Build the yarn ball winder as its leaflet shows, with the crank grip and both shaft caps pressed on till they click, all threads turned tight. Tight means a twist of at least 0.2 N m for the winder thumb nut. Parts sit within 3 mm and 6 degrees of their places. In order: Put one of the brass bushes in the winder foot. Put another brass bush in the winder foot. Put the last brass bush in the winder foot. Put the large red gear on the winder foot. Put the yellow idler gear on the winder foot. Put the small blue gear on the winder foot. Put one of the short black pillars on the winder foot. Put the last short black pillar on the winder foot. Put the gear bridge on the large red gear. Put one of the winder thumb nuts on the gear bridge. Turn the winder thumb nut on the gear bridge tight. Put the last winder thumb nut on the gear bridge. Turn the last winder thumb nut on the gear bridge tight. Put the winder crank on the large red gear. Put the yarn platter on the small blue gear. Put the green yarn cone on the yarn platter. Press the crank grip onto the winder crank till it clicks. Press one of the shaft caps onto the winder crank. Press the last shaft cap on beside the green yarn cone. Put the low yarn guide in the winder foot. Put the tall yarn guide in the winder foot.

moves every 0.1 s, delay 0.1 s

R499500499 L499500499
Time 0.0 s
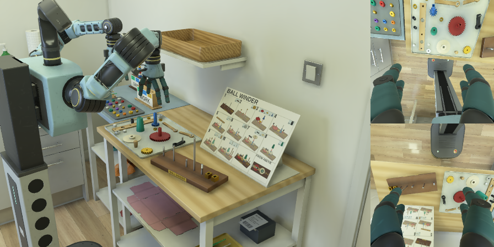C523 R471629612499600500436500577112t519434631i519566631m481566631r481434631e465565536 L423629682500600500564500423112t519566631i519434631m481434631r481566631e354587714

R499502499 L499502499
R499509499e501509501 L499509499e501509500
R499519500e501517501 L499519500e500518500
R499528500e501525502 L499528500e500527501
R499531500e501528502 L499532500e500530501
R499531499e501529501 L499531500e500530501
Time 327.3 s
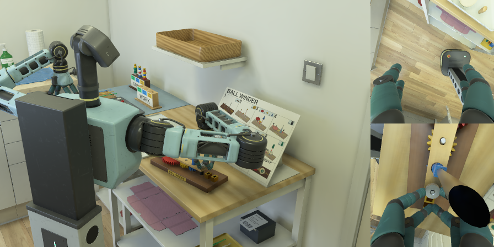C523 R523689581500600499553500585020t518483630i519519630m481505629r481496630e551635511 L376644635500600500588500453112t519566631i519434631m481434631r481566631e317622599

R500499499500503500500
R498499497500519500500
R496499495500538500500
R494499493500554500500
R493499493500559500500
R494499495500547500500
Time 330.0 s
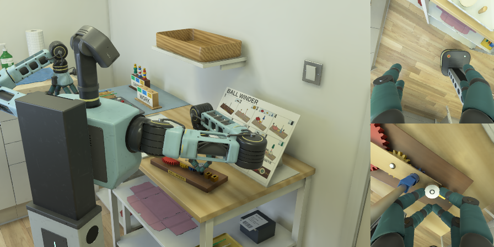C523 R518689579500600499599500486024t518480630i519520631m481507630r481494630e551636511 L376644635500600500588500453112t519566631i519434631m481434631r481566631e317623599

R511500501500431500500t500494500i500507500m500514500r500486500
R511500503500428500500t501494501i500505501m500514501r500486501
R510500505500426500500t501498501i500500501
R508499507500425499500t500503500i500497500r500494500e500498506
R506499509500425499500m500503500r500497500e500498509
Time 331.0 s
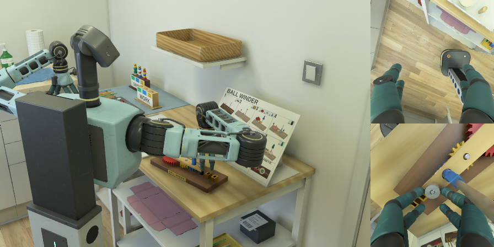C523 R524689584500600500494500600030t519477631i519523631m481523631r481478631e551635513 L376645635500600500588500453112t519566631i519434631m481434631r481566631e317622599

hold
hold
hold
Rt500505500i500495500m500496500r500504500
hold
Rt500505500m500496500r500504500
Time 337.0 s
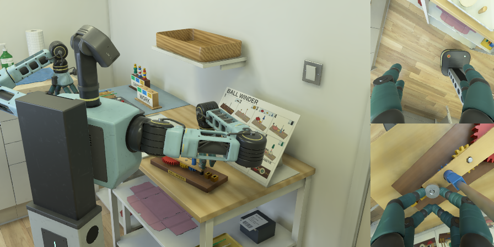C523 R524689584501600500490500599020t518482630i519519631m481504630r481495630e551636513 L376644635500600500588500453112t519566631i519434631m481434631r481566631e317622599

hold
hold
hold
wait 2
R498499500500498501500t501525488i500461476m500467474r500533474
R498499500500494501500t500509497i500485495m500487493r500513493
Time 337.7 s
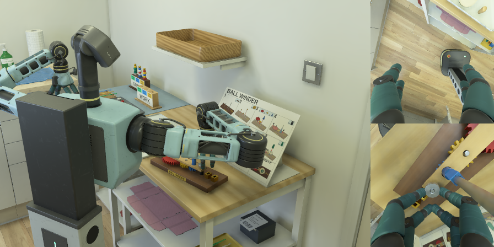C523 R524689584501600500501500600019t518483630i519518631m481504630r481495630e551636512 L376644635500600500588500453112t519566631i519434631m481434631r481566631e317622599

R498499501500489500500t500499500i500501500m500501500r500499500
R498499502499486500500t500497500i500503500m500503500r500497500
R498499502499488500500t500496500i500504500m500505500r500495500
Rt500493500i500506499m500514500r500486500
Rt501493501i500505500m500514501r500486501
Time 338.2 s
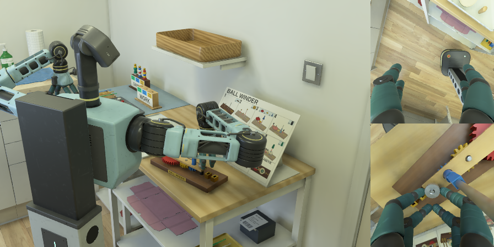C523 R524689584501600500489500599027t518479630i519522631m481508630r481492630e551636513 L376644635500600500588500453112t519566631i519434631m481434631r481566631e317622599

Rt501497501i500499500m500512501
Rt500503500i500498500
Rt500504500r500497500
Rt500505500i500495500m500495500r500505500
Rt500504500m500495500r500505500
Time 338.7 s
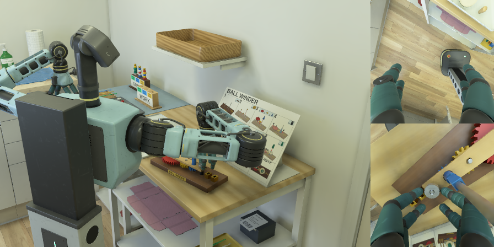C523 R524689584500600499486501599031t518476631i519524631m481522631r481478631e551636514 L376644635500600500588500453112t519566631i519434631m481434631r481566631e317622599

Rt500504500i500495500m500495500
Rt500502500i500495500m500495500r500505500
Rt500499500i500501500m500495500r500505500
Ri500501500m500495500r500505500
Rm500495500r500505500
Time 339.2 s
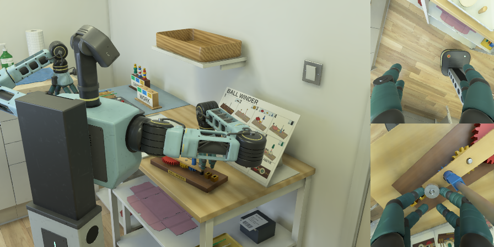C523 R524689584500600499486501599025t518479631i519520632m481515631r481485631e551636514 L376644635500600500588500453112t519566631i519434631m481434631r481566631e317622599

Rm500495500r500505500
Rm500495500r500505500
Rm500495500r500505500
Rm500495500r500505500
Rt500507498i500488497m500490496r500509496
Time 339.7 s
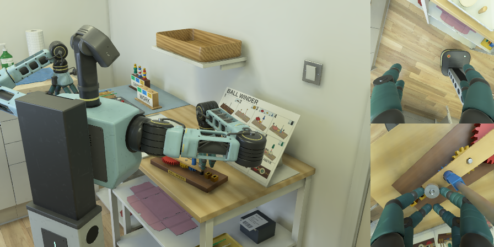C523 R524689584500600499486501599027t518478631i519521631m481508631r481492631e551636514 L376644635500600500588500453112t519566631i519434631m481434631r481566631e317622599

Rt500521492i500468485m500472482r500527482
Rt500502500i500495499m500495498r500505498
Rt500514494i500476489m500477486r500523486
Rt500527486i500460474m500462469r500537470
Rt500533481i500453464m500456458r500543459
hold
R499499498501502500500
R499499497500511500500
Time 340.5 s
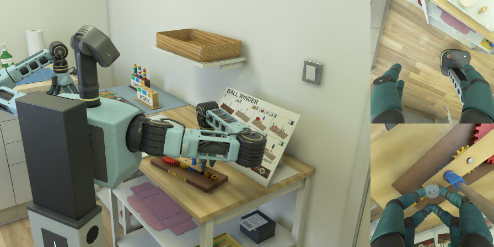C523 R524689584500600499486501599020t518482629i519518631m481504630r481495630e551636514 L376644635500600500588500453112t519566631i519434631m481434631r481566631e317622599

R500499495500519500500
R500499496500519500500
hold
R498499498
hold
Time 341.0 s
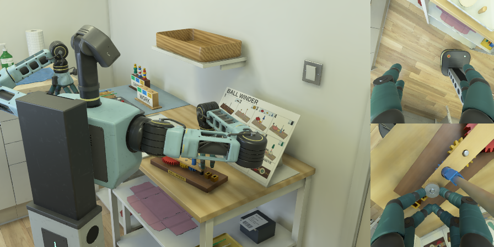C523 R524689583501600500504500600019t517482629i519518631m481504630r481495630e551636512 L376644635500600500588500453112t519566631i519434631m481434631r481566631e317622599

Rt501530483i500454464
hold
R498499499500502500500
R498499498500509500500
R497499496500516500500
R497499496500516500500
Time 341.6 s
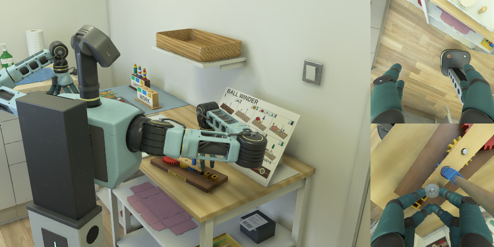C523 R524689583501600500511500599019t517482629i519518631m481504630r481495630e551636512 L376644635500600500588500453112t519566631i519434631m481434631r481566631e317622599

hold
hold
R497499499
R497499499500502501500
hold
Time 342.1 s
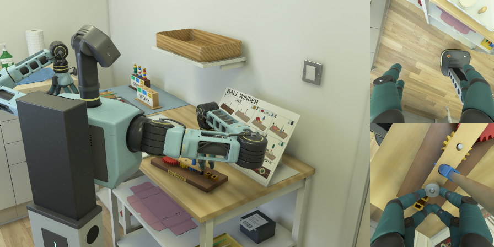C523 R524689583501600500520500598019t517483629i519518631m481504630r481495630e551636512 L376644635500600500588500453112t519566631i519434631m481434631r481566631e317622599

Ri499454464
Rt501523489i499462476m500465472r500535472
Rt501508497i499485494m500486493r500514493
Rt500499500i500501500m500501500r500499500
Rt500497500i500503500m500503500r500497500
Rt500496500i500504500m500504500r500495500
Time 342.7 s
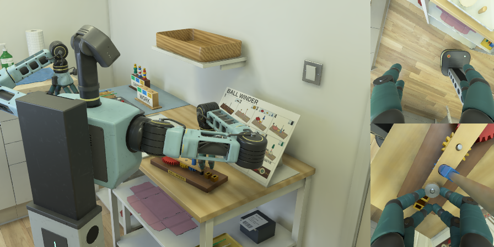C523 R524689583500600500520500598023t517481629i519520631m481506631r481493631e551636511 L376644635500600500588500453112t519566631i519434631m481434631r481566631e317622599

R499499500t501491501i500507500m500517500r500484500
Rr500484500
Rt501497501i500502500
Rt501503501i500499500
Ri500498500m500503500
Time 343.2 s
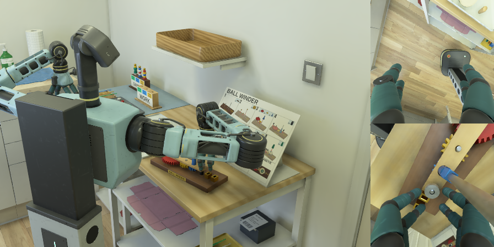C523 R524689583500600500521500598036t518473631i519526631m481523631r481477631e551636512 L376645635500600500588500453112t519566631i519434631m481434631r481566631e317622599

R500498499
R500490499
R500483500
R503479504
R506481510
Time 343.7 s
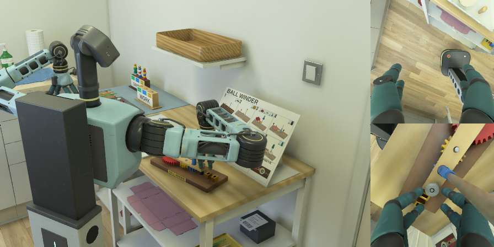C523 R524686583500600500521500598032t518476631i519525631m481524631r481476631e551635512 L376644635500600500588500453112t519566631i519434631m481434631r481566631e317622599

R509484518t500499500e500494519
R512485527500500499500
R513484543501500498500
R511483558502500497500
R501486571505499494500
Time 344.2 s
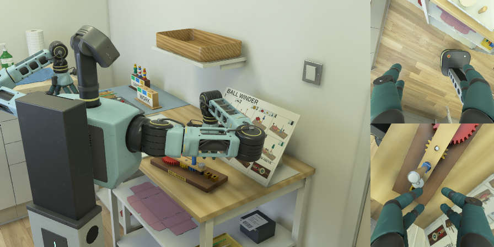C523 R528680593501600500521500598033t518475631i519525631m481524631r481476631e551634519 L376644635500600500588500453112t519566631i519434631m481434631r481566631e317622599

R487492578508498491500
R473501580511497489500
R463508579512497488500
R458514578513497488500
R457518577513497488500
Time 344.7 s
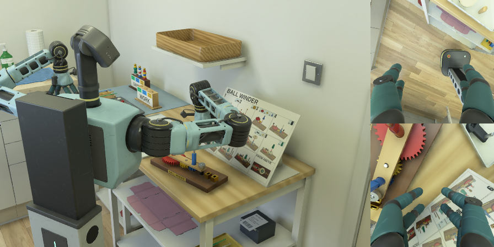C523 R521679622511599509518489598033t518475631i519525631m481524631r481476631e544634544 L376645635500600500588500453112t519566631i519434631m481434631r481566631e317622599

R459520575513497489500
R462521570513497490500
R468521560511497492500
R474520550508498494500
R480519538
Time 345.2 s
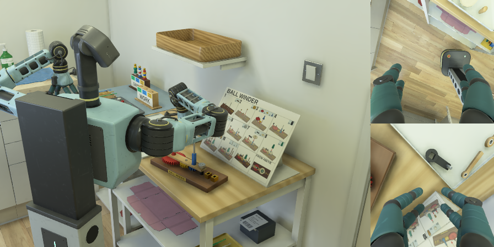C523 R508686649523595523512474596033t518475631i519525631m481524631r481476631e527635565 L376645636500600500588500453112t519566631i519434631m481434631r481566631e317622599

R486518528
R490517519
R494516511
R497512505
hold
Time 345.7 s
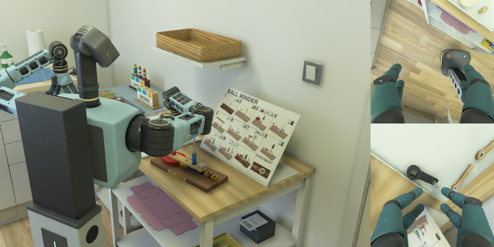C523 R503693659525593525511471595033t518475631i519525631m481524631r481476631e516638573 L376645635500600500588500453112t519566631i519434631m481434631r481566631e317622599

R500503500
hold
hold
hold
Rt500505500i500495500m500494500r500504500
hold
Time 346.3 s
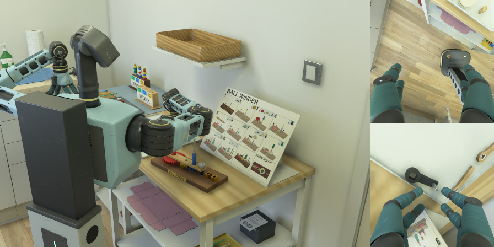C523 R503694659525593526511471595033t518475631i519525631m481524631r481476631e515638573 L376645635500600500588500453112t519566631i519434631m481434631r481566631e317622599

Rt500505500i500495500r500504500
Rt500505500i500495500m500494500r500504500
Rt500505500i500495500m500494500r500504500
Rt500505500i500495500m500494500r500504500
Rt500505500i500495500m500494500r500504500
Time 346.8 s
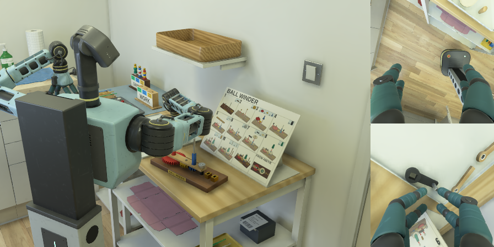C523 R503694659525593526511470595017t518484631i519517631m481515631r481482631e515638573 L376645635500600500588500453112t519566631i519434631m481434631r481566631e317622599

Rt500505500i500495500m500494500r500504500
Rt500505500i500495500m500494500r500504500
Rt500505500i500495500m500494500r500504500
Rt500505500i500495500m500495500r500504500
Rt500505500i500501500r500504500
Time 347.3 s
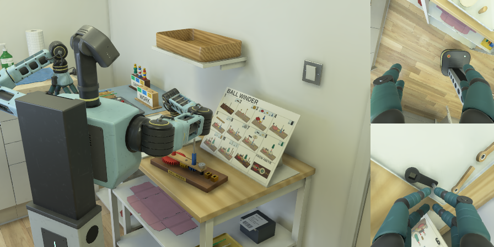C523 R503694659525593526511470595003t518491631i519511631m481507631r481488631e515638573 L376645635500600500588500453112t519566631i519434631m481434631r481566631e317622599

Rt500504500i500501500r500504501
Rr500504501
Rr500505500
Rt500502499i500497499m500496498r500503498
Rt500505498i500491497m500491496r500508496
R500498499t500508496i500487494m500486493r500512494
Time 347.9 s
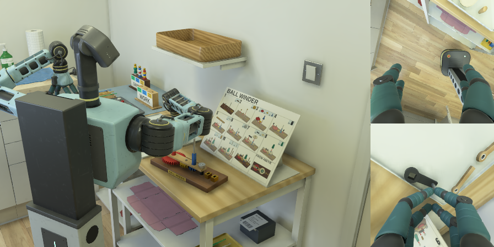C523 R503694659525593526511470595000t518496631i519511631m481506632r481492632e515638573 L376645635500600500588500453112t519566631i519434631m481434631r481566631e317622599

Rt500505497i500490496m500490495r500509496
Rt500502499i500496498m500495498r500505498
R500500498
R495504498501500500500r500504498
R491509497
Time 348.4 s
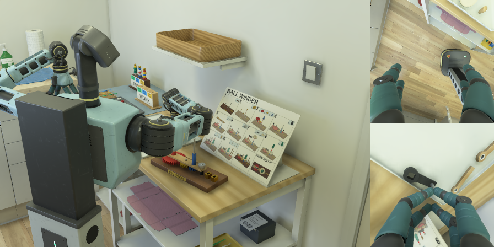C523 R502694659525593526511470595000t518496631i519509631m481505631r481492631e515638573 L376645635500600500588500453112t519566631i519434631m481434631r481566631e317622599

R491511498t500502499
R494512498r500504498
Rm500496498
R499505498
hold
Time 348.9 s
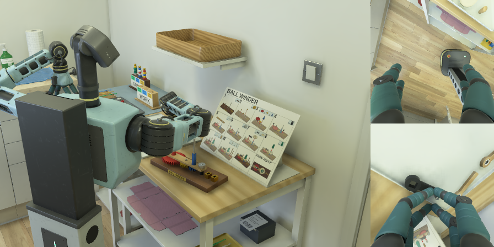C523 R500698659525593527511470595000t518496631i519509630m481504631r481492631e514640573 L376645636500600500588500453112t519566631i519434631m481434631r481566631e317622599

hold
hold
Ri500496499r500504498
Rm500496498
hold
hold
R501499498
hold
hold
Rr500503498
hold
Rm500497498
hold
hold
R500500499
hold
R500501499i500497498
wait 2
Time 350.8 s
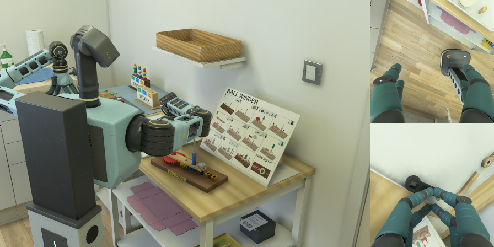C523 R500699659525593527511470595000t518497630i519510630m481504630r481491630e514640573 L376645635500600500588500453112t519566631i519434631m481434631r481566631e317622599

Rt500501499
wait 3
R500501502
R500501506
R500501509t500502499i500495498m500495497r500505498
R500501511t500505498i500490496m500490495r500510496
R500501512t500506497i500488495m500489494r500512495
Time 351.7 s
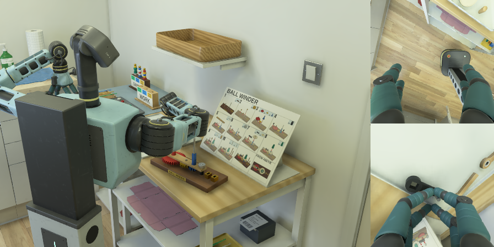C523 R500699661525593527511470595000t518497630i519509630m481504630r481491630e512640574 L376645635500600500588500453112t519566631i519434631m481434631r481566631e317622599

R499500512t500503499i500493497m500493497r500507497
R499498511t501500500i500498499m500498499r500502499
R500497508t500499500
R500497505i500498499r500502499
hold
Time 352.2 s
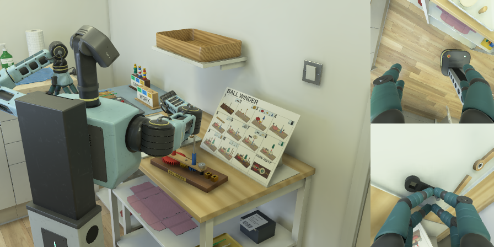C523 R500699665525593526511470595000t518496630i519509630m481505630r481491630e506640577 L376645636500600500588500453112t519566631i519434631m481434631r481566631e317622599

Rt500501500
hold
Rt500502500
Ri500497499
hold
hold
Rr500503499
R500498498
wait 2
R501499498
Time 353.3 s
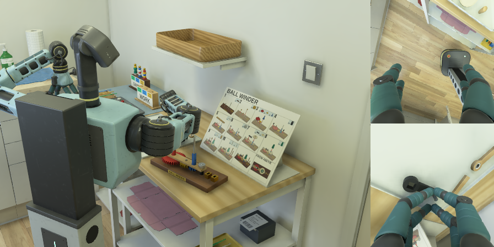C523 R499698666525593527511470595000t518496630i519509630m481505630r481491630e505639577 L376645635500600500588500453112t519566631i519434631m481434631r481566631e317622599

Rt500502499
hold
Ri500496499
Rt500500499i500498499m500499499r500502499
Rt500493500i500503500m500506500r500496500
Rt500486501i500509501m500515501r500489501
Rt500485501i500511501m500516501r500487501
Rr500491501
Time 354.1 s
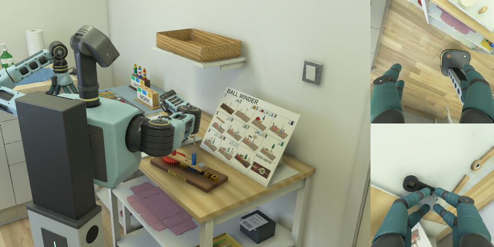C523 R499698666525593527511470595010t518488630i519514631m481513631r481485631e505639577 L376645635500600500588500453112t519566631i519434631m481434631r481566631e317622599

Rt500492501m500506500
Rt500493501m500502500
hold
R500498499
R500493499t501495502m500499500
R500489499r500501500
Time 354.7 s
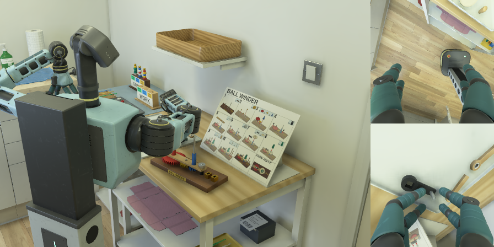C523 R499697666525593527511470595024t518480630i519521631m481521631r481479631e505639577 L376645635500600500588500453112t519566631i519434631m481434631r481566631e317622599

R501487498
R501488498t500501500
Rt500503499
hold
hold
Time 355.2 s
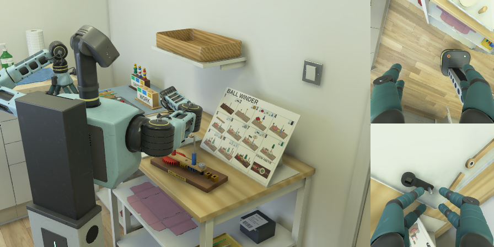C523 R500694666525593527511470595026t519478631i519521631m481520631r481480631e506637577 L376645635500600500588500453112t519566631i519434631m481434631r481566631e317622599

hold
R503494494
R507490489
R512486481501503500500
R517483474501509500500
R523478463500521500500
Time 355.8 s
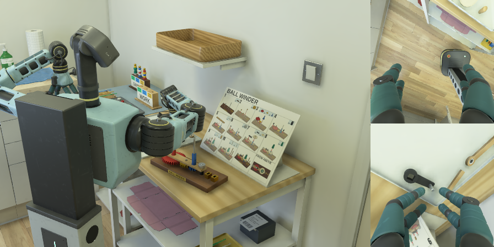C523 R501692664526593527511470595025t519479631i519521631m481520631r481480631e510636576 L376645636500600500588500453112t519566631i519434631m481434631r481566631e317622599

R529473451500534500500
R534471440500544500500e536495477
R538472433500551500500
R540476428500554500500
R541480426499556500500e535487469
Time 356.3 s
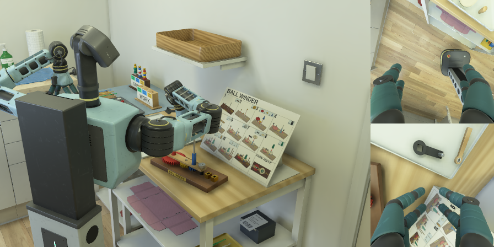C523 R513681644535593514553469579025t519479631i519521631m481520631r481480631e527634566 L376645635500600500588500453112t519566631i519434631m481434631r481566631e317622599

R541485424499557500500e536475466
R541490423499558500500e534464461
R542493423499559500500i500499500e532463458
R543495423499559501500e529460453
R543496424499560501500e526470451
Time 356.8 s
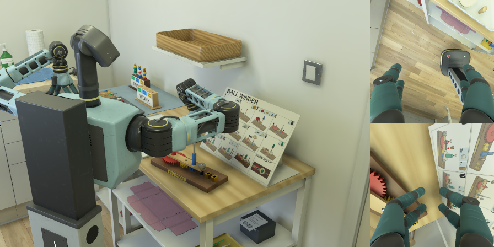C523 R527677618536593490590468530025t519479631i519521631m481520631r481480631e538626554 L376645635500600500588500453112t519566631i519434631m481434631r481566631e317622599

R543496425499560501500e524481448
R544497427499560501500
R544498428499559501500
R545499429499559501500
R545500431499558501500
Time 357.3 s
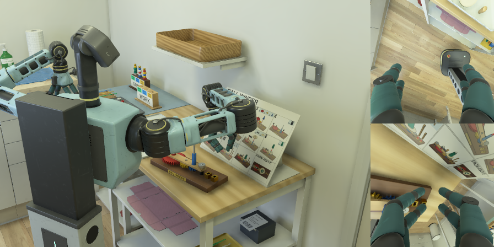C523 R543675591518593468586469460024t519479631i519520631m481520631r481480631e548619533 L376645635500600500588500453112t519566631i519434631m481434631r481566631e317622599

R544502435499555500500
R541505440499550500500
R536508448499541500500
R530510457499531500500
R521511469
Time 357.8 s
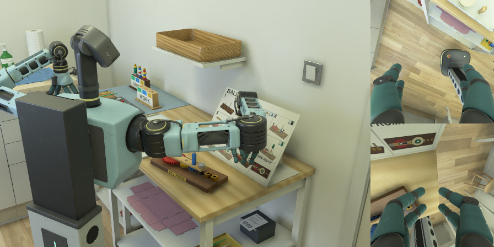C523 R559677565491593464537470412024t519479631i519520631m481520631r481480631e551623509 L376644635500600500588500453112t519566631i519434631m481434631r481566631e317622599

R514511479
R507509488
R503505494500501500500
hold
hold
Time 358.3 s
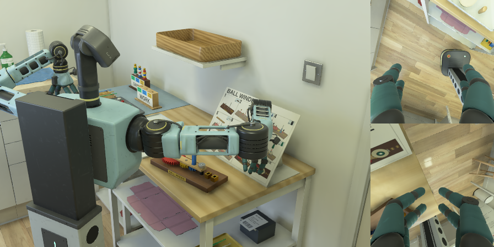C523 R564680559487593465527469409024t519479631i519520631m481520631r481480631e551625505 L376644635500600500588500453112t519566631i519434631m481434631r481566631e317622599

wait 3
R499500500
hold
R499500501
R499500500
hold
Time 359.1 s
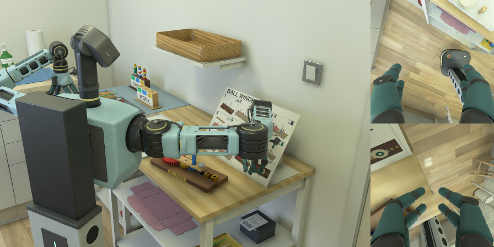C523 R564681559487593465527469409024t519479631i519520631m481520631r481480631e551625505 L376644635500600500588500453112t519566631i519434631m481434631r481566631e317622599

hold
B500501500
B502506502
B506515504
B510526507
B513537510
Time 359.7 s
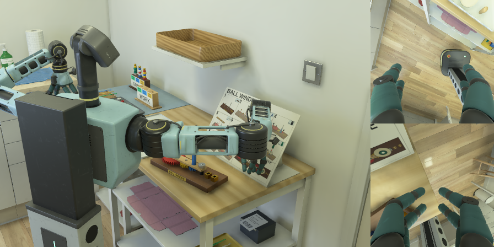C523 R562681561487593465527470409024t519479631i519520631m481520631r481480631e549625507 L375644636500600500589500454112t519566631i519434631m481434631r481566631e315622601

B517546513
B520554515
B522560516
B522564517
B523565518
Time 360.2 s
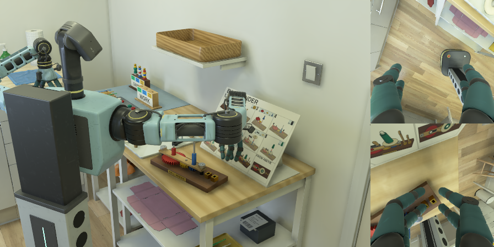C523 R543681587488593464531469410024t519479631i519520631m481520631r481480631e533625532 L352644654500600500591500458112t519566631i519434631m481434631r481566631e294622614

B523565518
B523564517
B521560516
B519554515
B517546513
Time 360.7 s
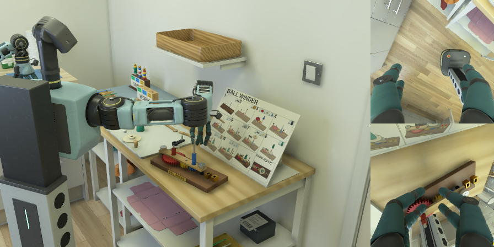C523 R514681620491593464537469412024t519479631i519520631m481520631r481480631e508625564 L319645674500600500593500463112t519566631i519434631m481434631r481566631e265622632

B514537510
B510527507
B506516504
hold
hold
